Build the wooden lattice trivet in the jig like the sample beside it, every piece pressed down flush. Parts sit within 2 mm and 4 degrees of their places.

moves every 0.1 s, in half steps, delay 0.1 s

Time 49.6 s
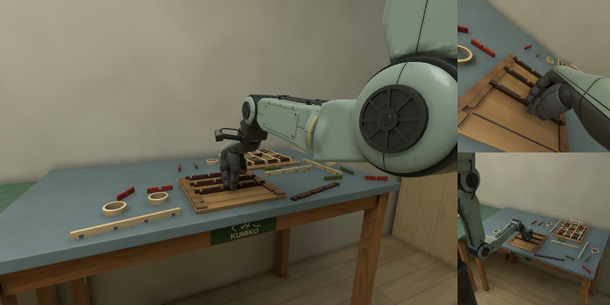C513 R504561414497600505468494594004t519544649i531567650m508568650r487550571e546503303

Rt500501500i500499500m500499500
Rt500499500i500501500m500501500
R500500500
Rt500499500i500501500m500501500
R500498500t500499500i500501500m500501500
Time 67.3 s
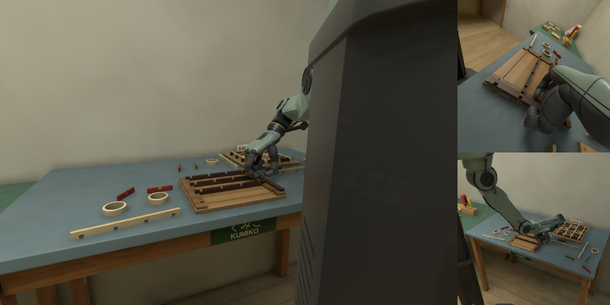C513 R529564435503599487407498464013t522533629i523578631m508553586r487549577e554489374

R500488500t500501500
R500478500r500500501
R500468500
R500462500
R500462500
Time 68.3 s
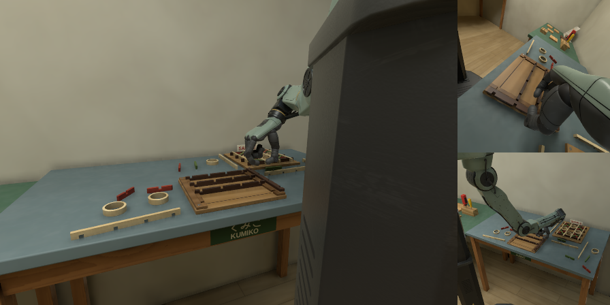C513 R529552435503599487407498464012t522535629i524578631m508553589r487549580e554490372

hold
Rt500497505i499505507m499500505
Rt500484515i500519517m499503524
Rt500470520i501536518m498527549
Rt501463514i504538510m500564552
Rt499470504i506522502m501566533
Rt497484499i506507500
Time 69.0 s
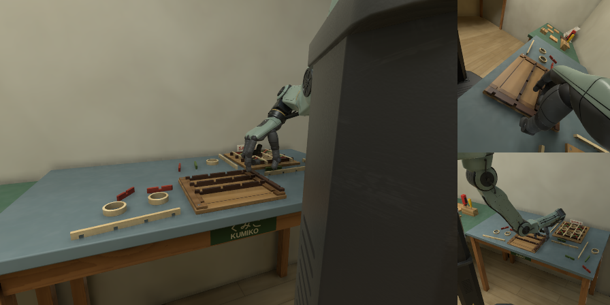C513 R529552435503599487407498464073t523505650i524615651m506579640r487549580e554490373

Rt497492498i504504499m501518500
hold
Rt499502501i501499500m501498500
Rt500507501i500493501m500493500
Rt500510501i500490501m500490500
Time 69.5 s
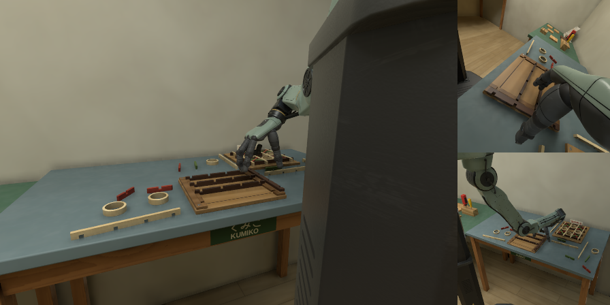C513 R529552435503599487407498464115t520488648i530624649m508624650r487549580e554490373

Rt500511501i500490500m500489500
Rt500508500i500490500m500489500
Rt500506500i500490500m500489500
Ri500490500m500489500
Rt499502498i500490500m500489500
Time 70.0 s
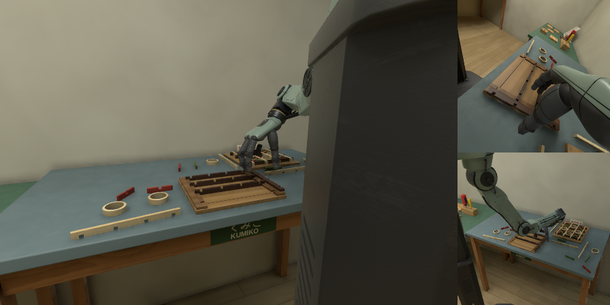C513 R529552435503599487407498464085t520503651i530607650m508607650r487549580e554490373

Rt500505500i500492500m500495500
Rt500508500i500496500m500496500
Rt500510500i500497500
Rt500499500
Rt500503500i500496499m500496499r500500498
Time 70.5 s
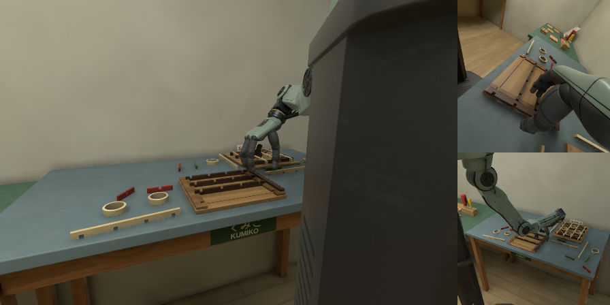C513 R529552435503599487407498464067t520511649i530597650m508597650r487549580e554490373

Rt500501500i501500500m500499500r500499500
Rt500504500r500500501
Rt500504500i500502500r500500501
Rt500503500i500499500m500499500
R500498500500500503500t500501500i499500500m500501500
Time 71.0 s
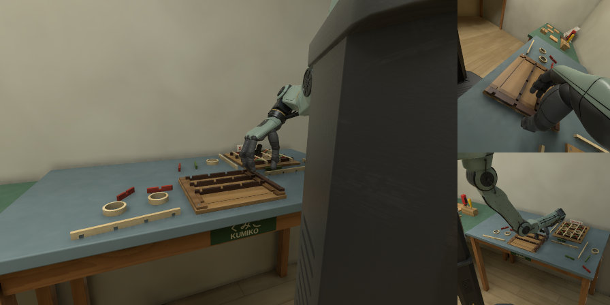C513 R529552435503599487407498464062t520514649i531596650m508595650r487548580e554490373

R502498499499500506500t500501500
R502498499498500514500i500501500m500501500
R500500497499502524500
R502500496498502532500
R505502496497502538500
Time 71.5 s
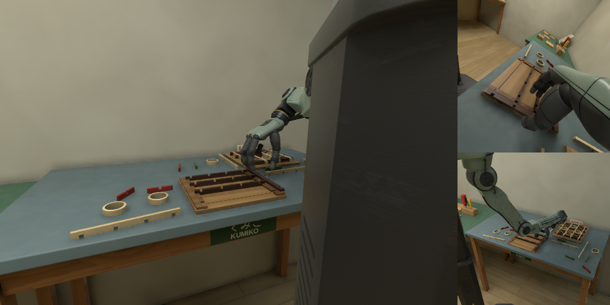C513 R529552434492599486407488464061t520516649i531596650m508596650r487548580e556490373

R503502497497502538500
R502502496496502534500
R502502496497500525500
R502500499498500517500
R500500500499500508500
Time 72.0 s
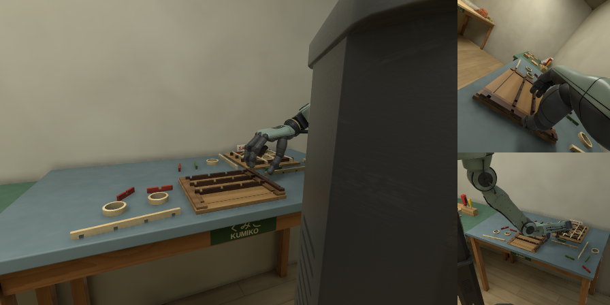C513 R528552433461591483416458466061t520516649i531596650m508596650r487548580e562487377

hold
R500500500
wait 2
R500516500
R497530500
R494524499
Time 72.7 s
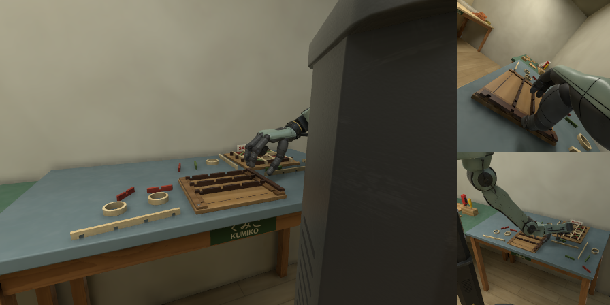C513 R528554433458589483417454467061t520516649i531596650m508596650r487548580e563486379

R490510498
R489502496
R488500494
R489500496
R492500496
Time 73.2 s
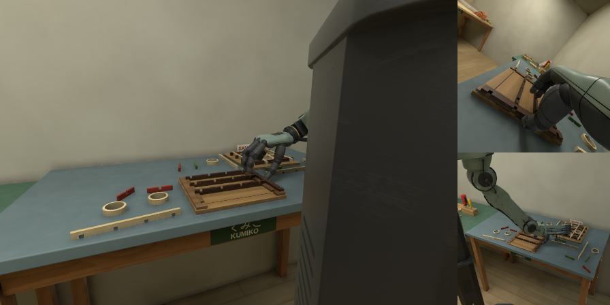C513 R526557432458589483417455466061t520516649i531596650m508596650r487548580e562486379

R496498498t500501500
R499496498
R499494498t500503500
hold
R498496501t500504499
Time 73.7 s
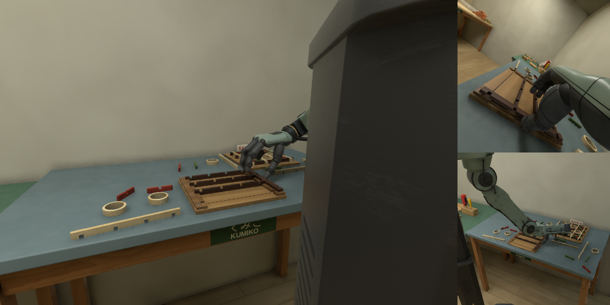C513 R525556432458589483417455467062t520515649i531596650m508596650r487548580e561487378

R497494500
R499494498
R497496497
R496496498t500504500
R496494498
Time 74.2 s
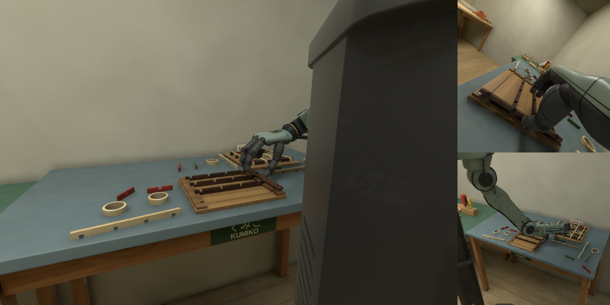C513 R525555432458589483417455467061t519515648i531596650m508596650r487548580e561487377

R496496498
R496496498t500505500
R495496497
R493496498
R493498498t500502500
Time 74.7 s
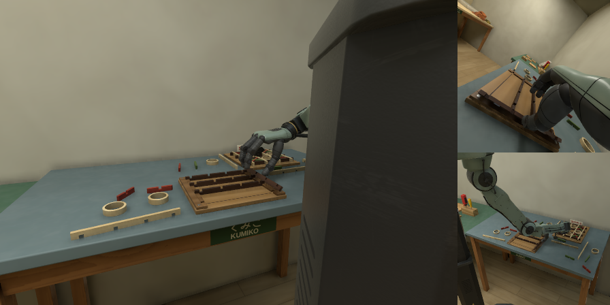C513 R524553431458589483417455466059t519518648i531596650m508596650r487548580e561488376

R495498497
R496498498t500499501
R494498499
R494498499t500498500
R496498498
